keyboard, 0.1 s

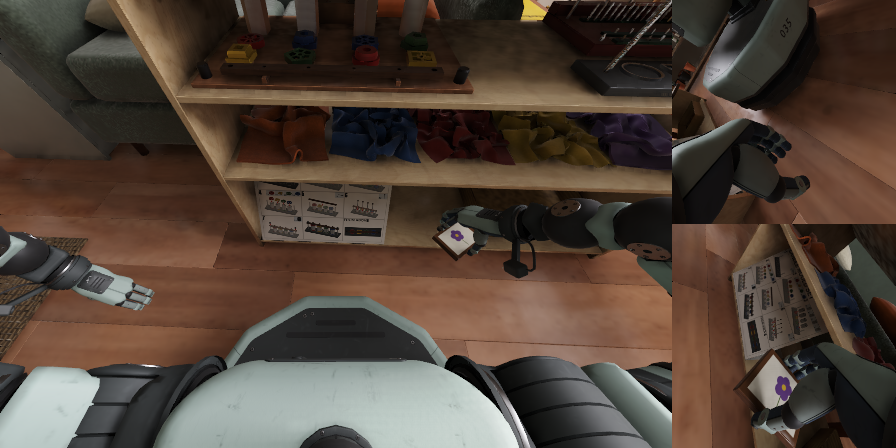R 270 440 241, 0 100 0, -58 0 81, 65, tips 12 2 105, 17 81 107, 4 79 105, -11 79 102. L -468 525 128, -17 98 5, -95 -18 25, 36, tips 13 -15 104, 17 -64 105, 3 -64 105, -11 -64 102. Base. Head 0 57. Camera 741, 0 84 54, 100 0 0

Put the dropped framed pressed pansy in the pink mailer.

R> x15 L> x1
